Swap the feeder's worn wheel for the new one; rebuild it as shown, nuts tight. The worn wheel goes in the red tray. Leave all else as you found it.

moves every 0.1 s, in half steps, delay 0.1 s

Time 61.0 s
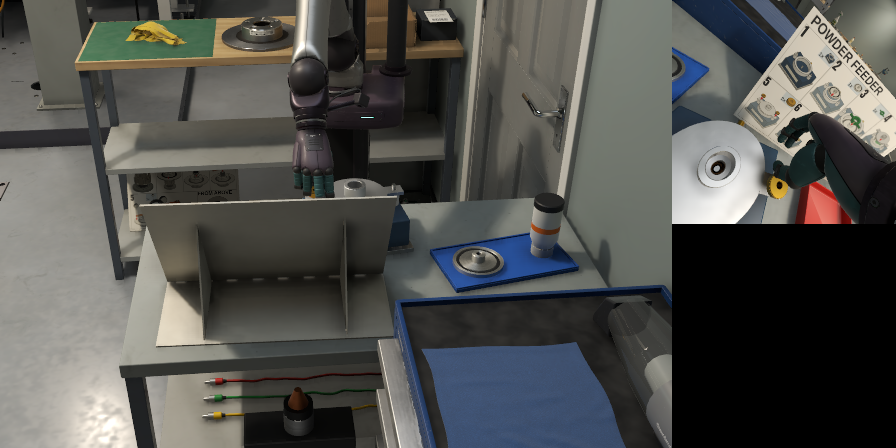C532 R494708601500600500509500400029t516530623i524574625m507574625r490540566l479539560e492616708

R478500544t500487502
R470498550t497489501
R473496540t494493500
Rt495498500
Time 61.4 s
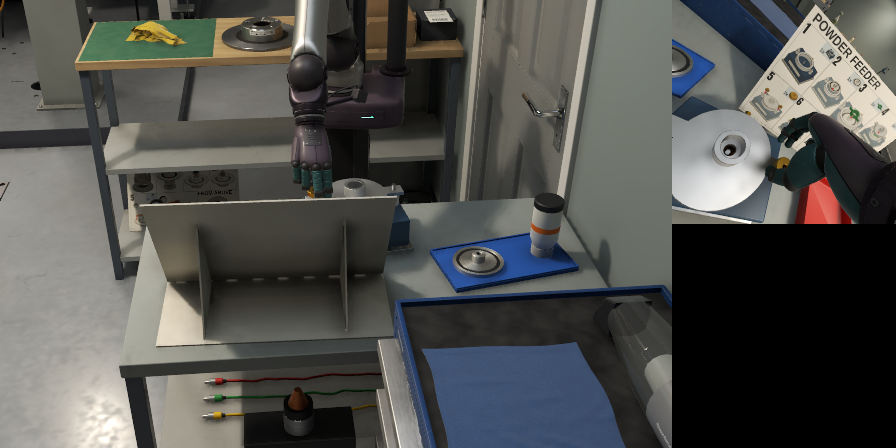C532 R492708608500600500508500400041t520518625i524574625m507574625r490540566l479539560e491614713

Rt497502500
Rt498504500
hold
Rt500506499i500496500m500495500
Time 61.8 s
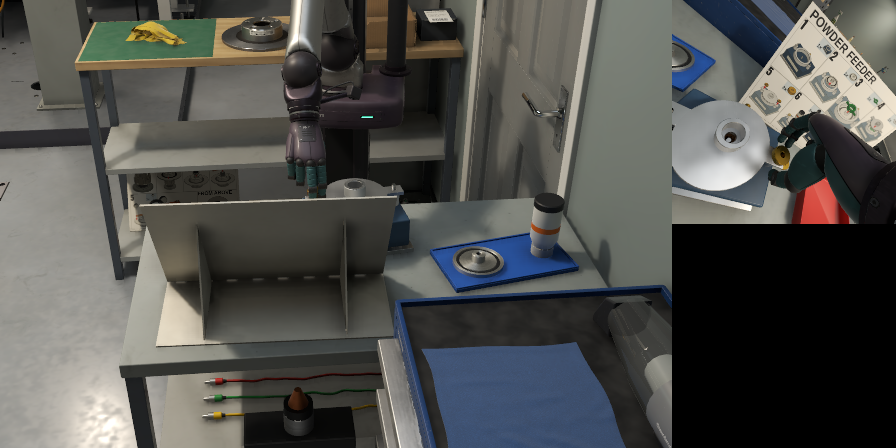C532 R490708611500600500508500400042t515517625i524574625m507574625r490540566l479539560e490613715

Rt500506499
Rt500505500m500495500
Rt500504500i500496500m500495500
Rt500503500m500495500
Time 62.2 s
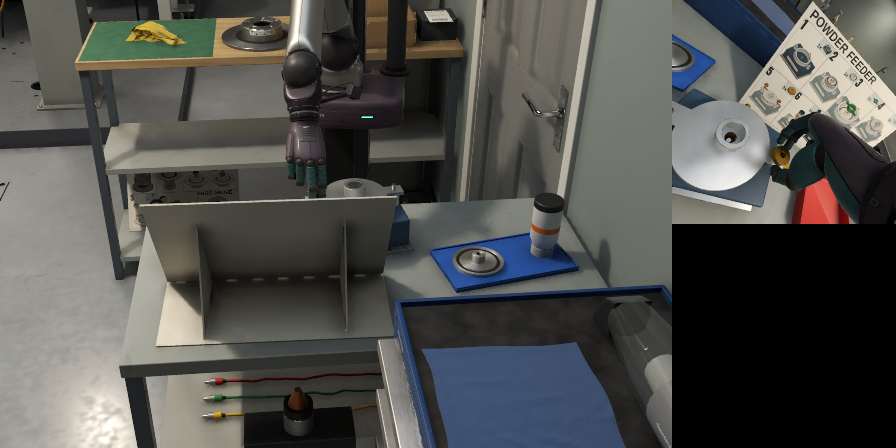C532 R490708611500600500508500400031t515523624i524570625m506569625r490540566l479539560e490613715

Rt500504500i500496500m500495500
Rt500501500i500496500m500499500
Rt500499500
Ri500496501
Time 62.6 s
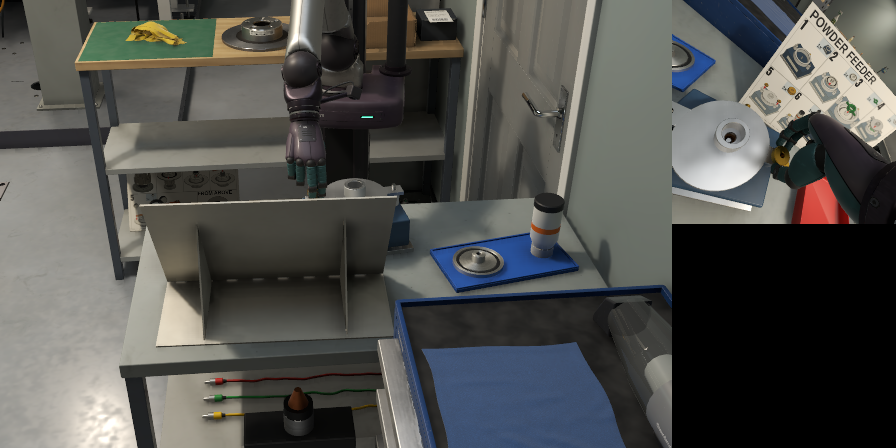C532 R490708611500600500508500400025t515525625i524566625m507566626r490540566l479539560e490613715

Rt500504499i499500500m500497499
Rt500511498i499497499m500494498r500500498l500500498
Rt501517496i499494498m499492497r500500497
R499498502500498500500t501517496i499492498m499491497l501500497
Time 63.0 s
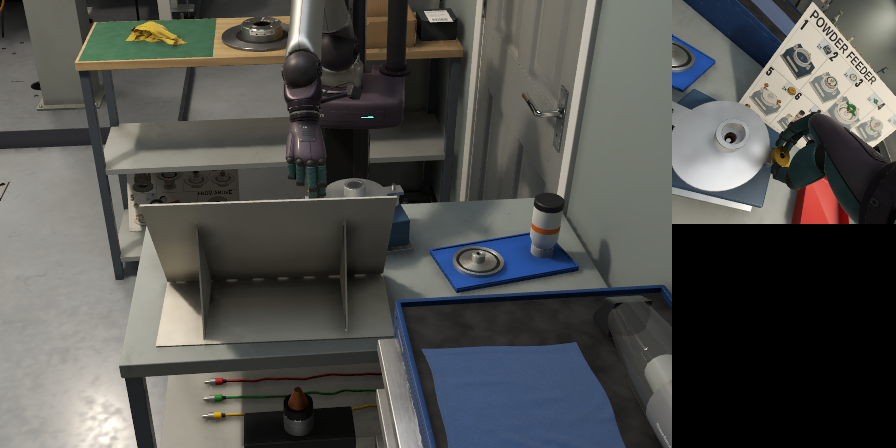C532 R490708611500600500508500400024t515526624i524565625m507565625r490540566l479539559e490613715

R499494502500490500500t501517495m499490496r500500497
R499488502500480500500i498492497r500500497l501501497
R499482502500466500500r500500497
R498476501498456499500r500500497l500500498
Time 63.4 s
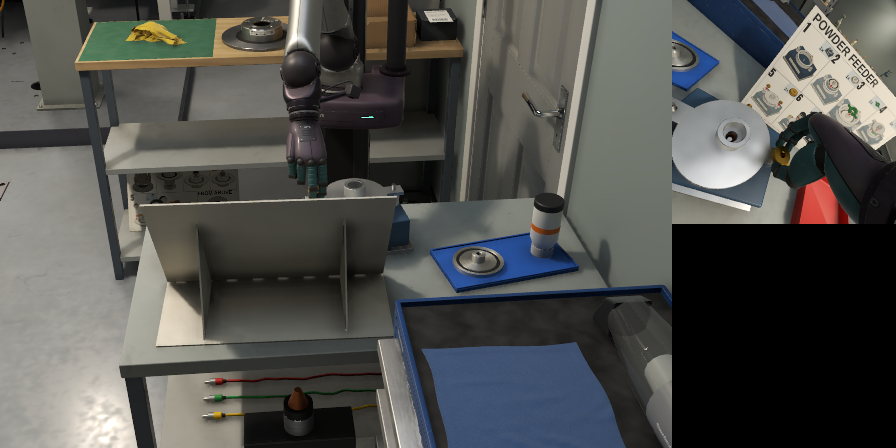C532 R490707611500600500513501401022t515528624i524564625m506565625r490540562l479539556e488613715

R497476503499458498500i499492498r500500497l500500498
R493474504501470498500
R474468514501488498500
R448468524500504500500r499501498l500501498
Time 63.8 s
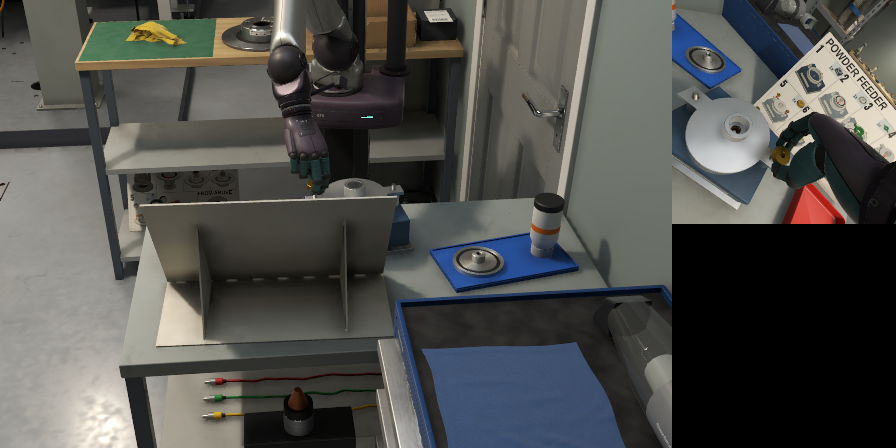C532 R490703611500600500535500406022t515528624i523564625m505565625r491540558l479540553e479615716

R419492535500516500500
R404530541500524500500
R410576543500526500500t500516496r500502499l500501499
R428606539500526500500
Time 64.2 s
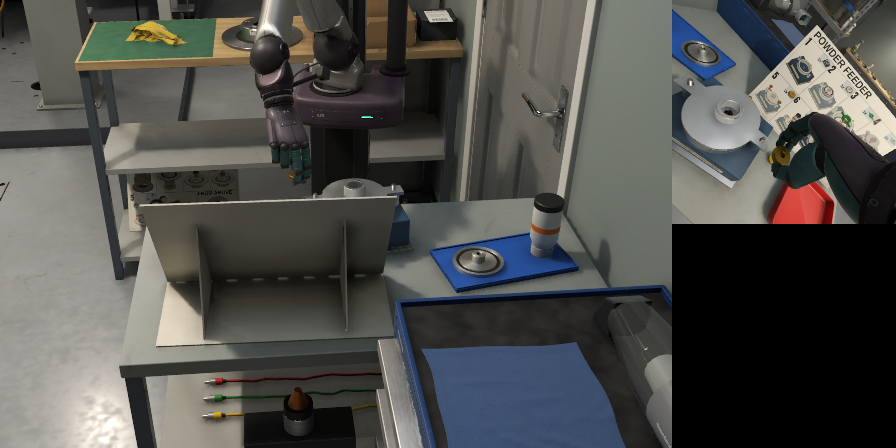C532 R479702615500600500530500405022t515528624i524564625m505565625r490541557l479541551e476613720

R457624536500524500500
R481628532500524500500
R501616527500520500500
R511598521500516500500
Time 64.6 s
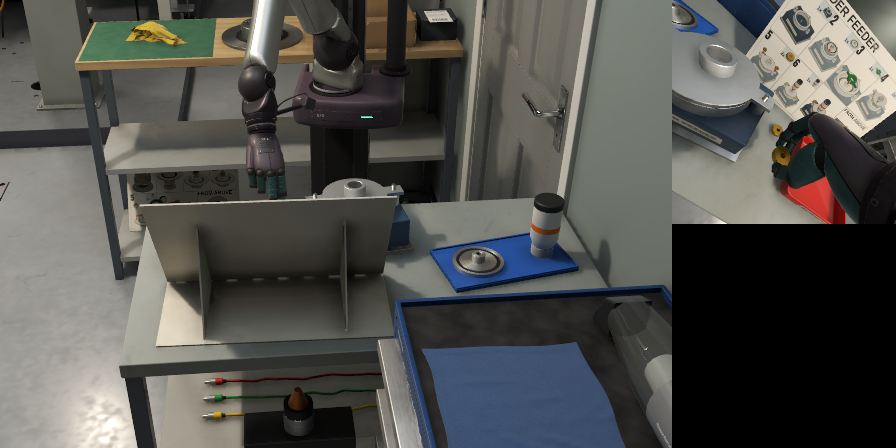C532 R469721621500600500516500401022t515527624i523564625m505564625r490542556l478542551e471616718

R511568513
R507542506
R501520502
hold
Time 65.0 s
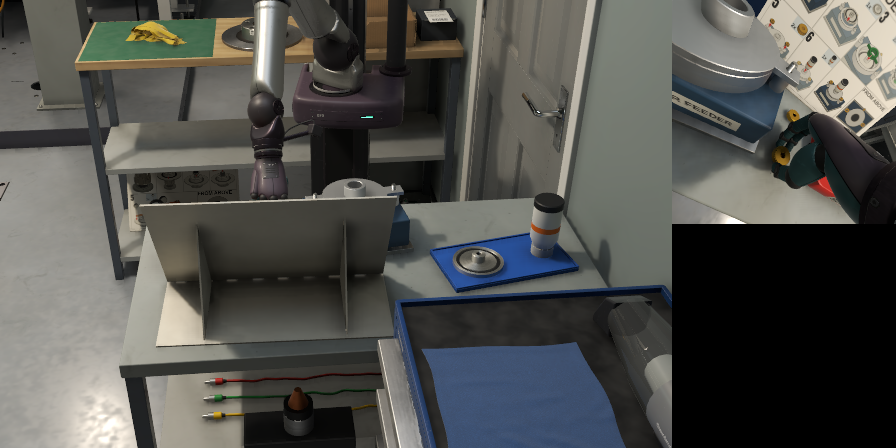C532 R471735624501600501509500400022t515527624i523564625m505564625r490542556l478542551e469621713

R499500502
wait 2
Rt500509498i500497499m500495499
Rt500499500i500499500m500499500
Rt500498500i500502500m500502500
Rt500496500i500504500m500504500
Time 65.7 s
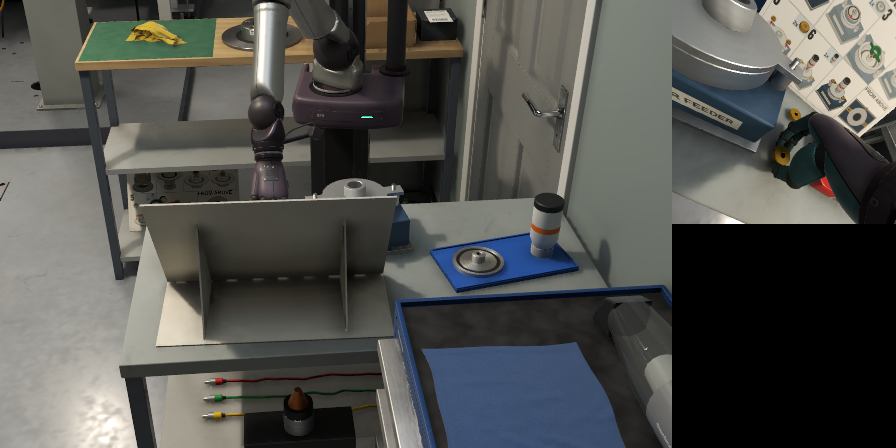C532 R471736624500600500509500400023t515527624i524564625m505565626r490542556l478542551e468621712

Rt500491500i500511500m500511500r500499502l500499501
Rt500486500i500516500m500516500r500497503l501498505
Rt500489500i500512500m501512500r500499506l500499504
Rt500495500m501508500r500499504l501498504
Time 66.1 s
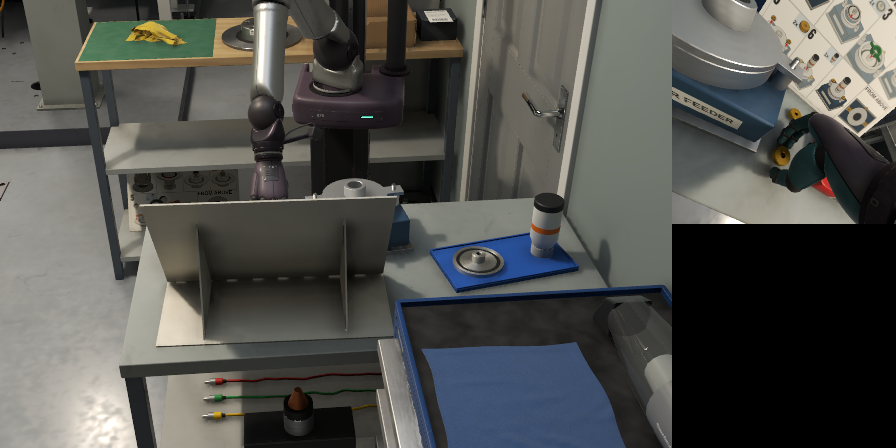C532 R471736624500600500509500400043t515517625i524575625m505575625r490541558l478541552e468621712

Rm501504500r500500503l500499504
Rm500501500r500500502l501499504
Rm500499500r500500502l500500503
Rr500500502
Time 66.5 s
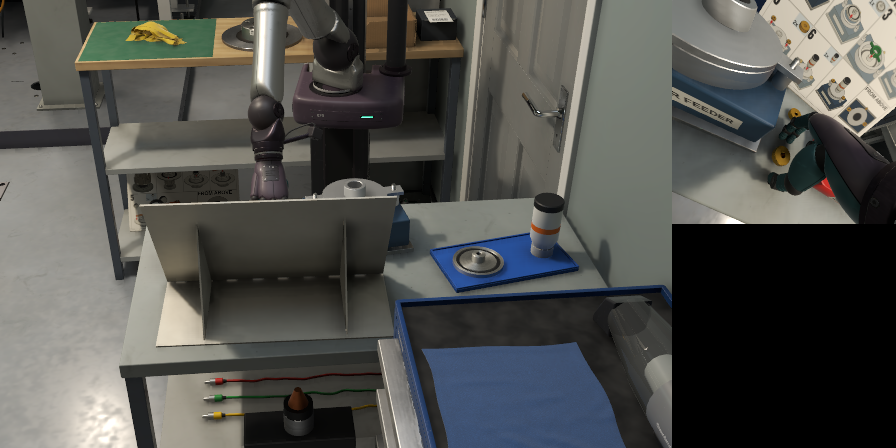C532 R471736624500600500509500400055t514512625i524581625m506583625r490540563l479539558e468621712

R499492502r500500502
R499478502r500500502
R500458500499502502500
R499438498499506502500
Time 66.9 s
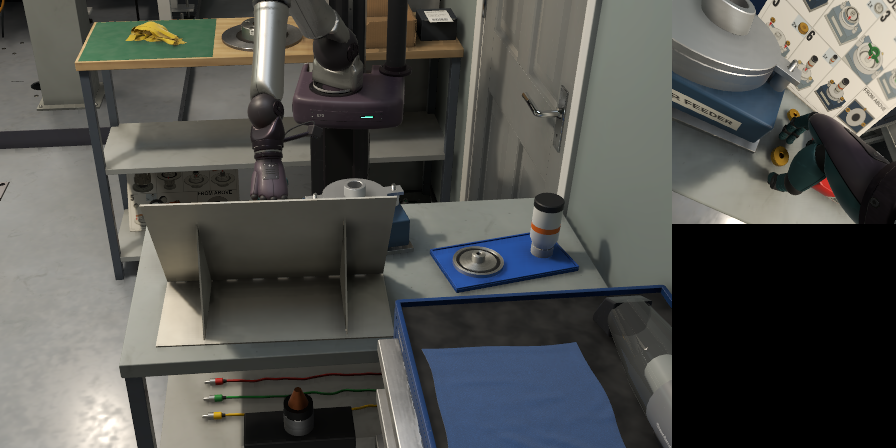C532 R471735624500600500509500400054t514512625i524581625m506582625r490540565l478539559e469621713

R500416494500510500500
R501394488500516500500
R515380483500518500500
R532376479500516500500
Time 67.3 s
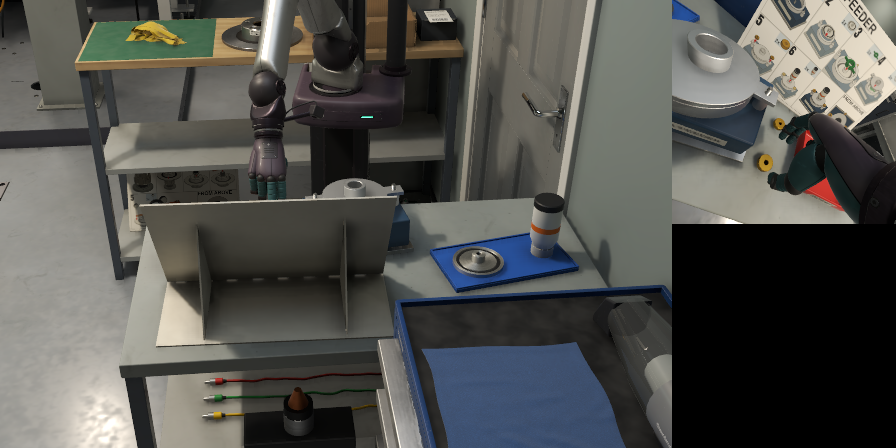C532 R471720622500600500502500400054t514512625i524581625m506582625r490540566l478539559e477615717

R557384480500512500500
R582400480500504500500
R604426484500498500500
R618452485500490500500
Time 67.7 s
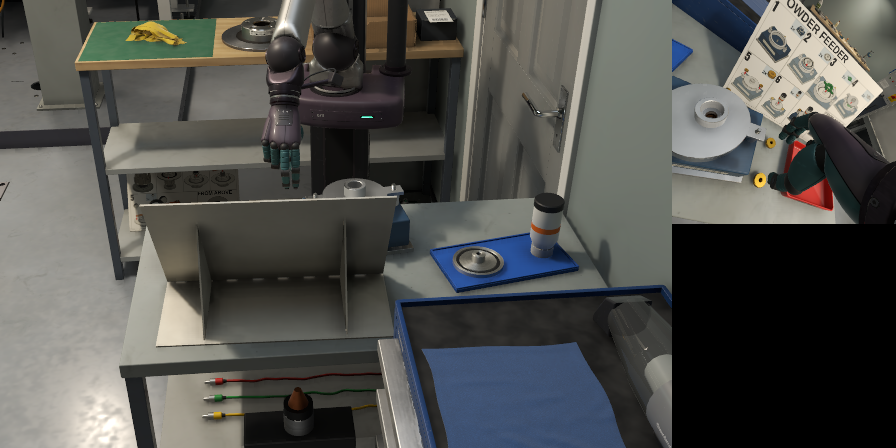C532 R481701618500600500496500400054t514512625i524581625m506582625r490540566l478539559e491608722

R625480489500484500500
R622502491500482500500
R605514494500484500500
R573518496500490500500
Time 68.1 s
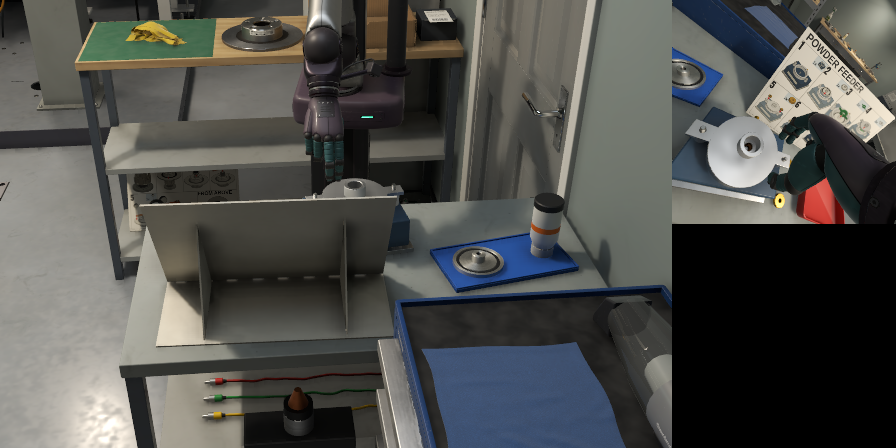C532 R502698616500600500504500400054t514512625i524581625m506582625r490540566l478539559e499607723

R544512497500494500500
R523508500
R510504501
hold
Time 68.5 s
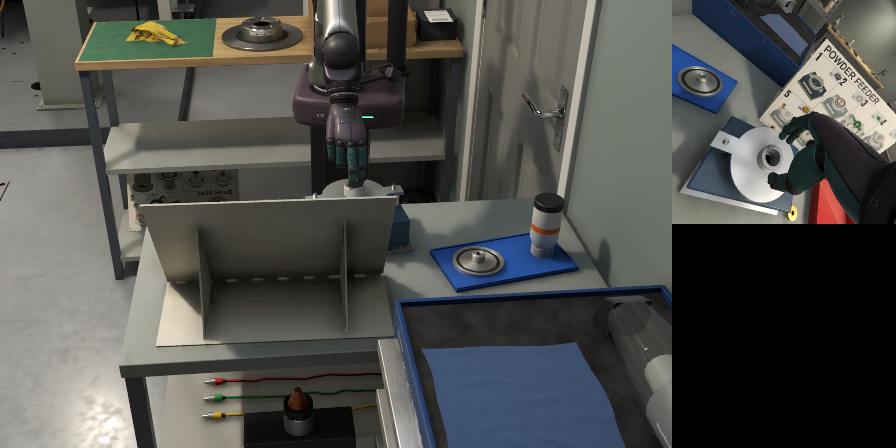C532 R510700615500600500508501400054t515512625i524581625m506582625r490540566l478539559e502608721

R499500502
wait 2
R499506502
R499514502
R499526502
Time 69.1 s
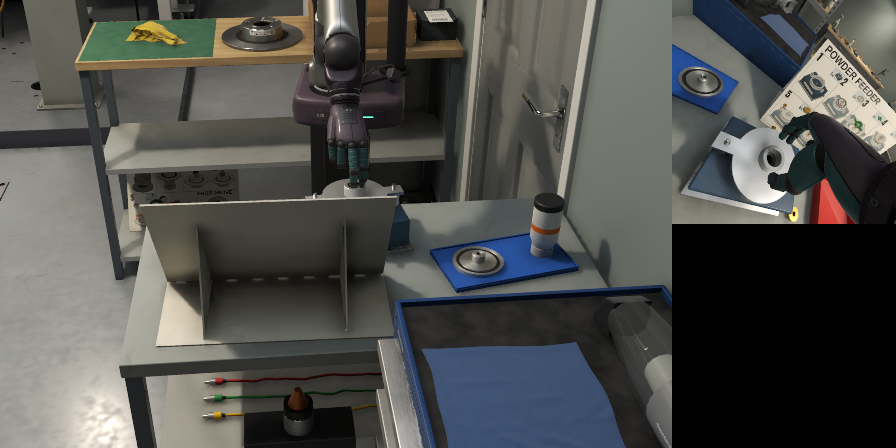C532 R510701615500600500508500400054t515512625i524581625m506582625r490540566l478539559e502608721

R500532500
R499532502
R499526502
R497516503
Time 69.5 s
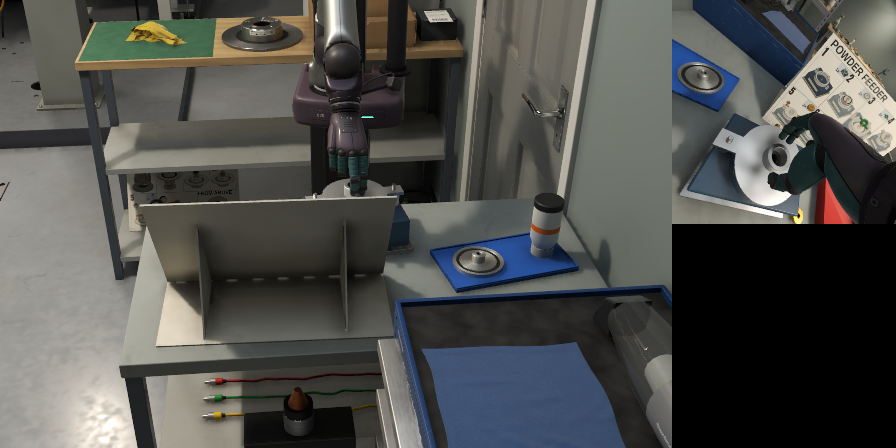C532 R510706615500600500508500400054t515512625i524581625m506582625r490540566l478539559e502610718

hold
hold
hold
R499498502t500505500i500495500m500495500
hold
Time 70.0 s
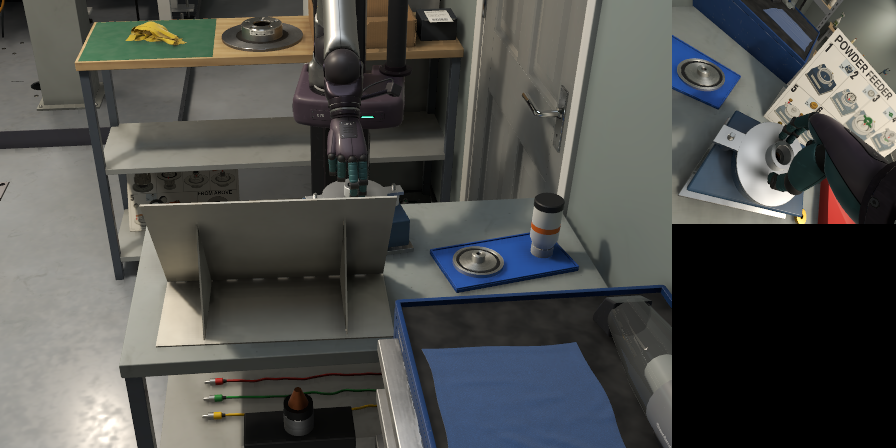C532 R510708615500600500508500400054t515512625i524581625m506582625r490540566l478539559e502610717

Ri500495500m500495500
Rt500504500i500495500m500495500
Rt500504500i500495500m500495500
Rt500504500i500495500m500495500
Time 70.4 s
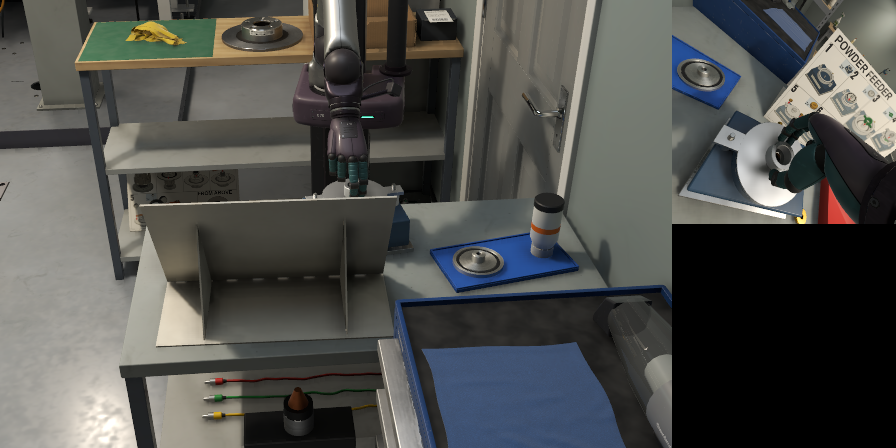C532 R510708615500600500508500400043t515517625i524575625m506576625r490540566l478539559e502610717

Rt501500500i500495500m500499500
Rt501507499i499497500m500497499
Rt502519496i499492498m500491497r500501498l501500498
Rt502530491i498487496m499486495r500500497
Rt503531490i498485496m499485495l501500497
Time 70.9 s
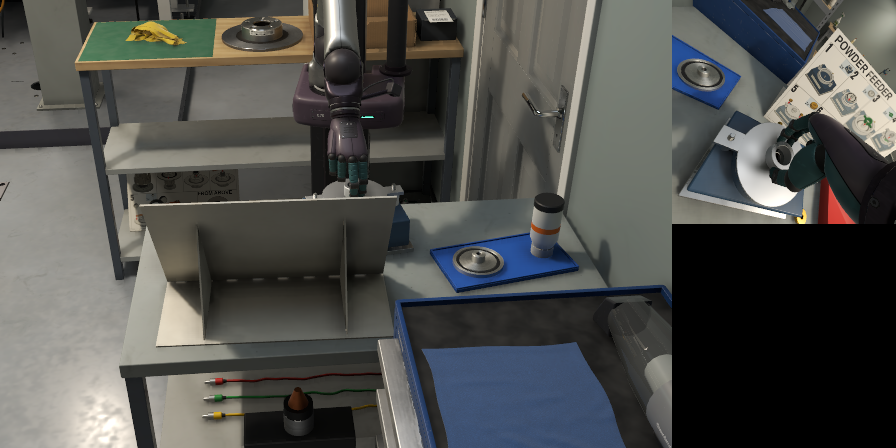C532 R510708615500600500508500400036t515520624i524571625m506573625r490540565l479539558e502610717

R498486501t503532490i498484496m499484495r500500497
R498474501r500500497l501500497
R498462501t502531490r500500497
R499454502r500500497l500500498
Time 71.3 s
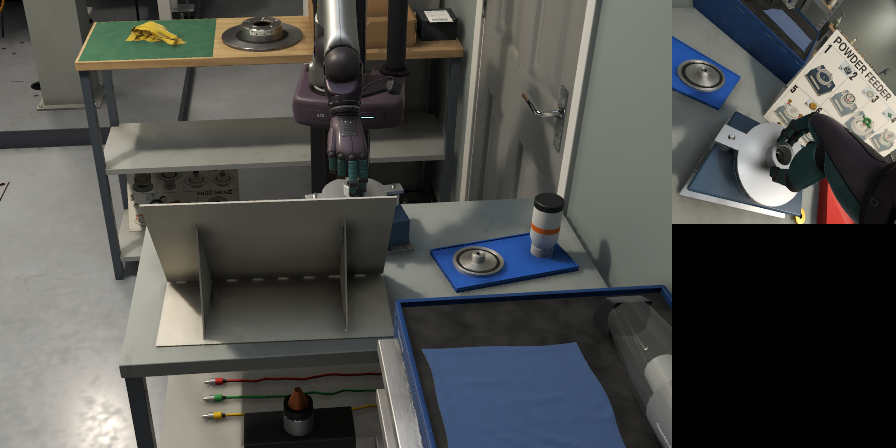C532 R510706615500600501508501400035t515521624i524571625m505572625r490540561l479539555e502610718

R499448502m500484494r500500497l500500498
R503450503
R525454509500506500500
R552462516500512500500r499501499l500501499
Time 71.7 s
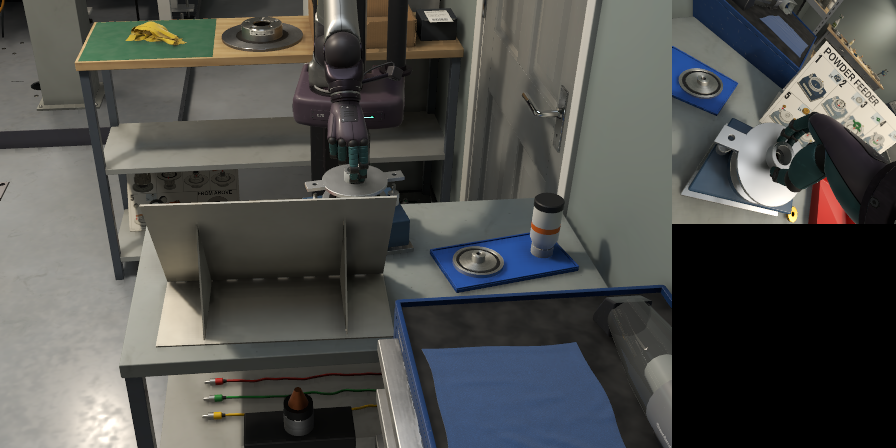C532 R511699615500600500508500400035t515521624i524571625m506572625r491540558l479539553e502608721

R587468525500520500500
R612472531500528500500
R627482535500536500500r500501499l500501499
R631492536498540499500
